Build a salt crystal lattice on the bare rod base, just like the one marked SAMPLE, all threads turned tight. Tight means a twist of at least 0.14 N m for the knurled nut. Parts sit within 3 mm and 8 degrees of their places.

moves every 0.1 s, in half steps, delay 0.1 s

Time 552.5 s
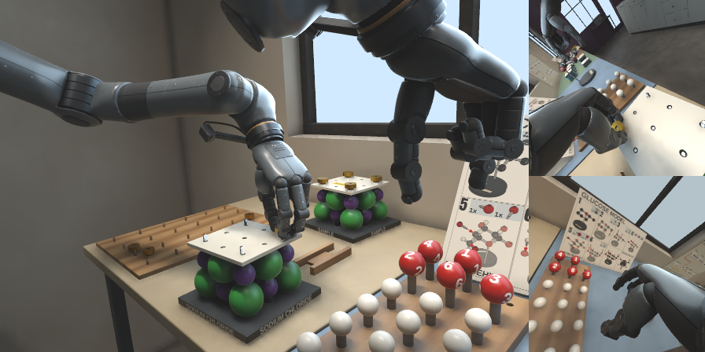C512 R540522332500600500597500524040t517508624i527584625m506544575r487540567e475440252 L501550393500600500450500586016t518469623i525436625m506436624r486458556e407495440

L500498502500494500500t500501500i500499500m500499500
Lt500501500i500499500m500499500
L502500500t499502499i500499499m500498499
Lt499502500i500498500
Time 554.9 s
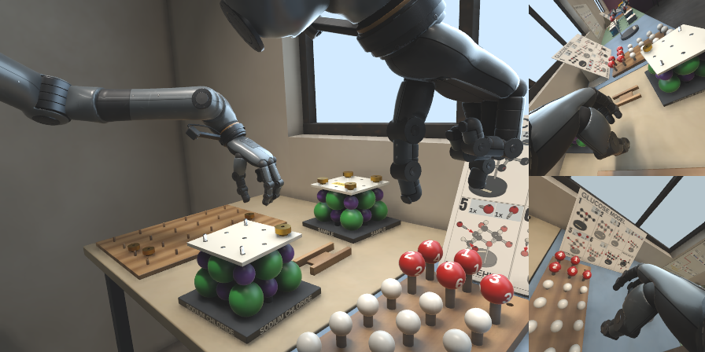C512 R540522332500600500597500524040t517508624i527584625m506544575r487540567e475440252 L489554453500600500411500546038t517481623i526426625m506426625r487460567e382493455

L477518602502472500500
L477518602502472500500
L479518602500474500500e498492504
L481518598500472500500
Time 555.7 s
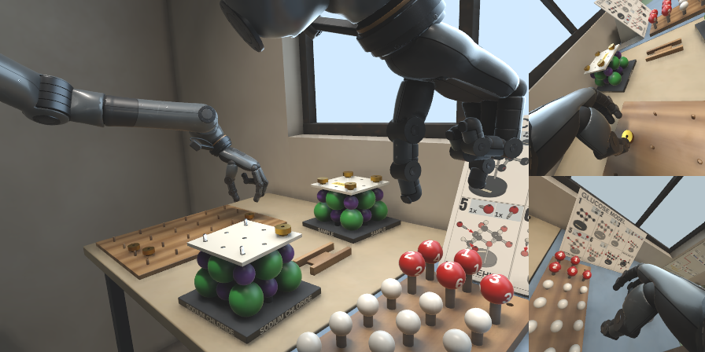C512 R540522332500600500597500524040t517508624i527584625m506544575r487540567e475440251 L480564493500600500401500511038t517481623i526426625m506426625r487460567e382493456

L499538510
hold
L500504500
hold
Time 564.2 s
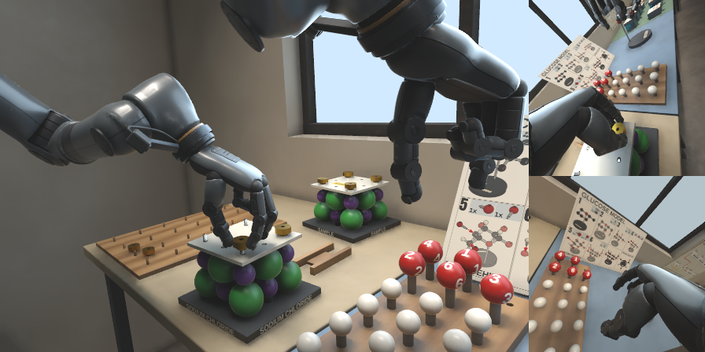C512 R540522332500600500597500524040t517508624i527584625m506544575r487540567e475440251 L487548377500600500401500510019t516473623i525438625m506437624r486458556e393512436

L500508500
L500508500
L500500500
hold
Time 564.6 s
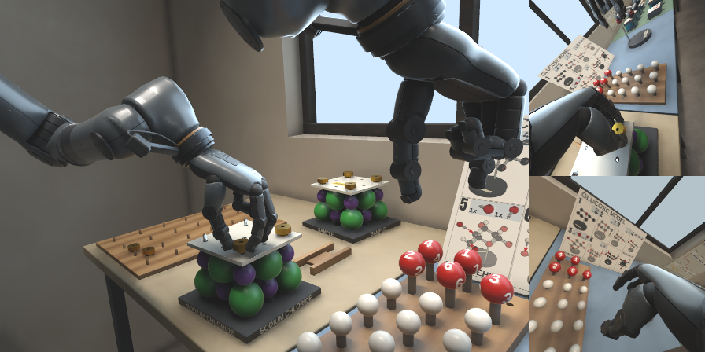C512 R540522332500600500597500524040t517508624i527584625m506544575r487540567e475440251 L487549377500600500401500510018t516473623i525438625m506437624r486458556e392513435

L500500500
hold
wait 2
L500500500500524500500
L498500502500550500500t501486496i500507497m500505498
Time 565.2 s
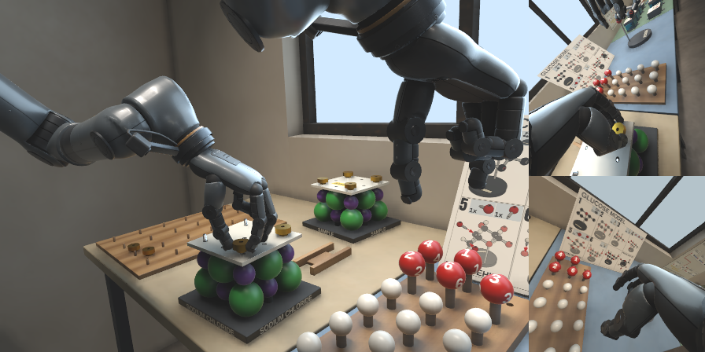C512 R540522332500600500597500524040t517508624i527584625m506544575r487540567e475440251 L487549377500600500401500510018t516473623i525438625m506437624r486458556e392513435

L498500502500578500500t501485496i499508497m500506498
L498500504500598500500
L501500506500604500500t501484496i499509497m500507497
L503500506500604500500
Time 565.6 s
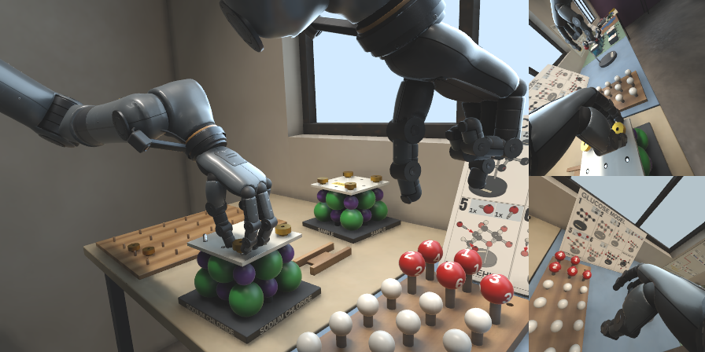C512 R540522332500600500597500524040t517508624i527584625m506544575r487540567e475440251 L487549377500600501420500560017t517472623i525438625m506437624r486458556e395502444

L503500506500604500500e563456482
L505498506498604500500
L504498504498608500500
L504500504500612500500
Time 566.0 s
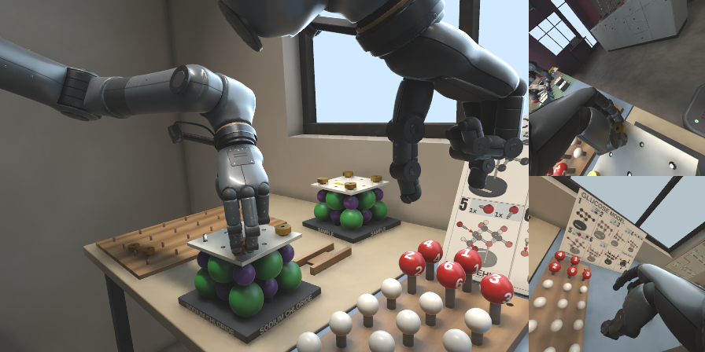C512 R539522332500600500597500524040t517508624i527584625m506544575r487540567e475440251 L486549377500600501485499599017t517471623i525438625m506437624r486458556e408491442

L504498504500614500500
L504498502502612500500t500488497i499510497m500507498
L504500502502596500500t500495499i500505499m500503499
L504500502502572500500t500501500i500501500m500501500
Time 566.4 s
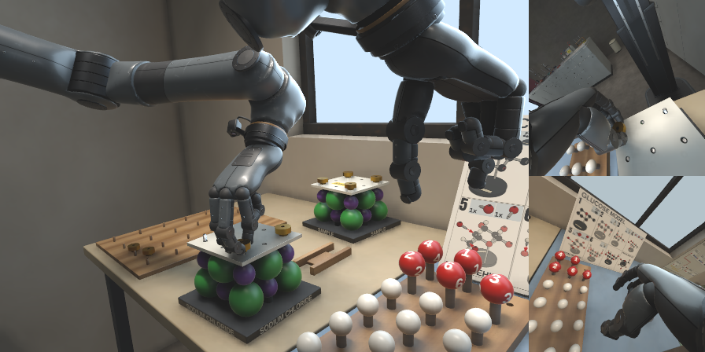C512 R540522332500600500597500524040t517508624i527584625m506544575r487540567e475440252 L487549378501600500562500578017t518471623i525437625m506436624r486458556e424486425

L502500502502528500500t500501500i500499500m500499500
L502500502502480502500t499502500i500499500m500499500e493498515
L500500502500436502500t499502500i500499500m500498500
L500500502500406500500t500504500i500497499m500497499
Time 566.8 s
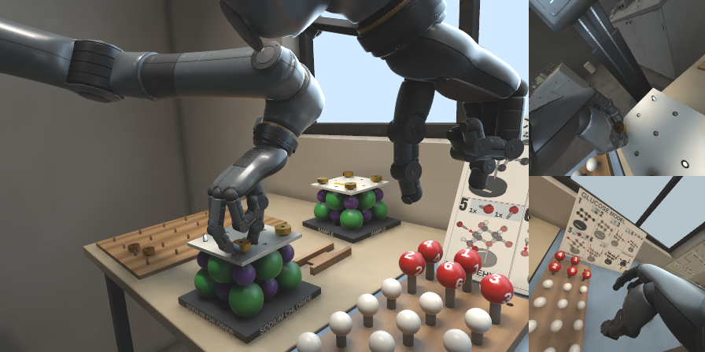C512 R540522332500600500597500524040t517508624i527584625m506544575r487540567e475440251 L487549377500600500578500562021t518472623i525435626m506435625r486458556e428484419

L498500502500390500500t500502500m500497499e428528595
L498500502500386500500
L496500500500386500500
L498502498500390500500
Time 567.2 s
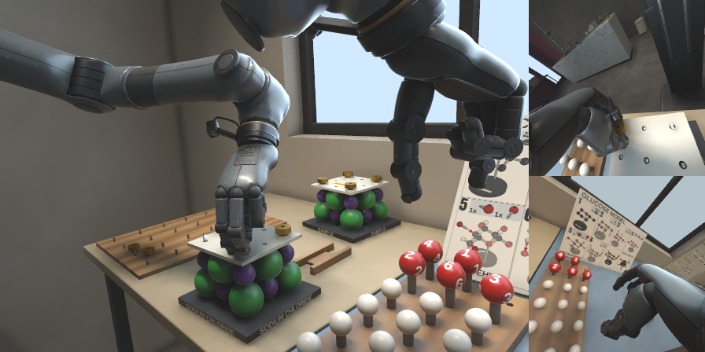C512 R540522332500600500597500524040t517508624i527584625m506544575r487540567e475440252 L487549378500600501515499599027t518475623i525432625m506431624r486458556e415489436

L498502498498396500500
L498500498498400498500i500501500
L498500496498400498500t499496500i500504500m500503500r500502510
L497500494500396498500t499495500i500505500m500504500
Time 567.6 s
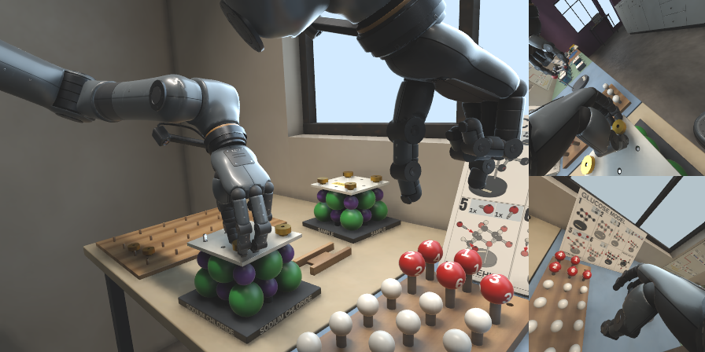C512 R540522332500600500597500524040t517508624i527584625m506544575r487540567e475440251 L487549378499600501441498581027t518475623i525431625m506431624r486458556e400493446

L500498496500400498500i500499500
L502498498500418498500t500497501i500499500m500504501
L502500500500446498500t501497499i500503499m500501500
L500500500502496498500t502489497i499508498m500503498r500500498
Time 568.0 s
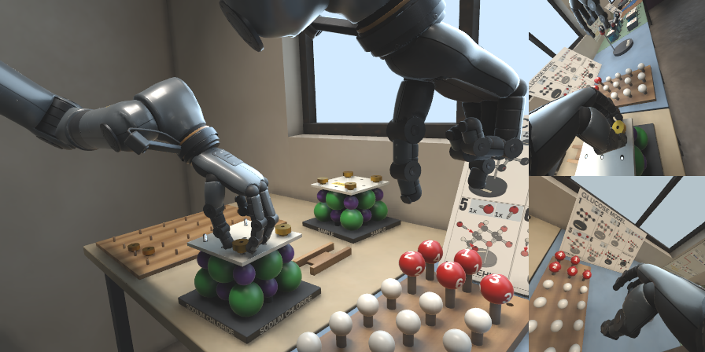C512 R540522332500600500597500524040t517508624i527584625m506544575r487540567e475440251 L487549377499600500403499525022t516472624i525432625m506435625r487460566e393506441

L500500500502542500500t503482494i499510497m500506496r500500497
L500500502500580500500i499509498m500507497
L500498502500602500500t502483495m500507498r500500497
L500498504500604500500r500500497
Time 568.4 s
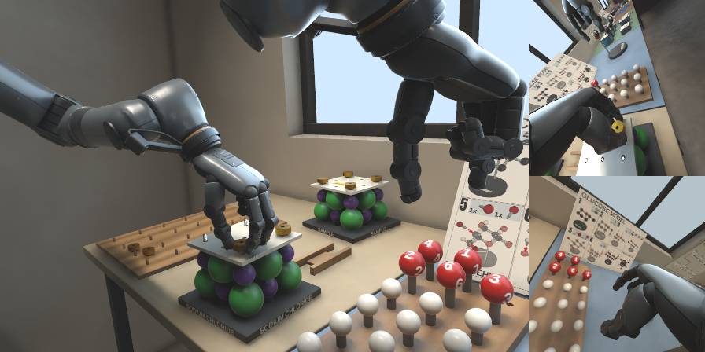C512 R540522332500600500597500524040t517508624i527584625m506544575r487540567e475440252 L486549377499600501411499546018t517470623i525436624m506435624r487459564e395502444

L502498504498600500500t501484495e552442501
L502498504498600500500i499510497r500500497
L502498502498606500500
L502498502500610500500
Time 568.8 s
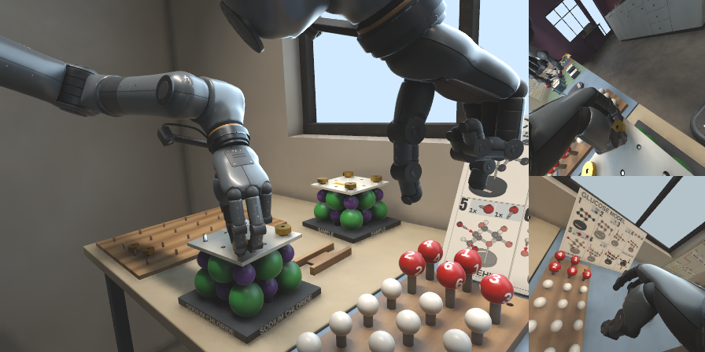C512 R540522332500600500597500524040t517508624i527584625m506544575r487540567e475440251 L486549378500600501467499594018t517470623i525435625m506435624r487459560e405489445

L502498500500612500500m500508497r500499498
L502498500500612500500
L502498500500612502500t501487496i499508498m500507497
L502496500502596502500t500494499i500503499m500503499e558472407
